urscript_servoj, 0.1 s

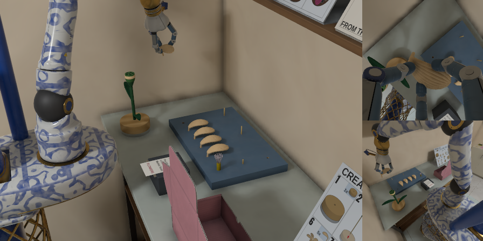R joints -48 18 -18 91 11 53 97, 497 309 347, 24 22 -95, 35 -93 -13, 31, tips 0 -21 145, 23 10 146, -22 10 146. Torso joints 584. Base. Camera 23 -1288 958, 27 83 -49, 94 -34 -4
servoj([-0.8403, 0.3160, -0.3120, 1.5931, 0.1931, 0.9272, 1.7007])
rq_move(199)
set_thumb([0.000, -0.021, 0.145])
set_index([0.023, 0.010, 0.146])
set_middle([-0.022, 0.010, 0.146])
set_torso([0.584])
set_base([0.000, 0.000, 0.0000])

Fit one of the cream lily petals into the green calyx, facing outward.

servoj([-0.9699, 0.2696, -0.3433, 1.6266, 0.1377, 1.1393, 2.0993])
rq_move(225)
set_index([0.017, 0.009, 0.144])
set_middle([-0.015, 0.009, 0.144])
set_base([0.000, 0.000, -0.0001])
